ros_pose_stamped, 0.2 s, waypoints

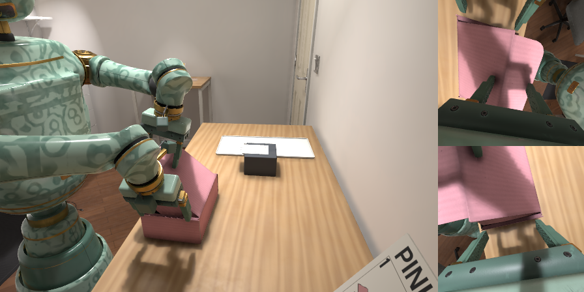R 547 -113 98, -5 41 -91, 99 11 0, 100. L 484 2 169, -24 -4 -97, -96 -12 24, 66. Base. Camera 827 -541 474, -29 87 -40, 95 31 -3
right_pose: {position: {x: 0.5472, y: -0.1134, z: 0.0976}, orientation: {x: -0.652, y: -0.729, z: -0.139, w: 0.155}}
right_gripper: {position: 0.1000}
left_pose: {position: {x: 0.4842, y: 0.0017, z: 0.1693}, orientation: {x: 0.743, y: -0.659, z: -0.078, w: 0.093}}
left_gripper: {position: 0.0665}
base: {forward: 0.0000, left: 0.0000, turn_left: 0.000}

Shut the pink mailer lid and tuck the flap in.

right_pose: {position: {x: 0.5472, y: -0.1133, z: 0.0978}, orientation: {x: -0.649, y: -0.732, z: -0.139, w: 0.157}}
left_pose: {position: {x: 0.4836, y: 0.0017, z: 0.1687}, orientation: {x: 0.743, y: -0.658, z: -0.078, w: 0.094}}
left_gripper: {position: 0.0664}
base: {forward: 0.0000, left: 0.0002, turn_left: 0.000}
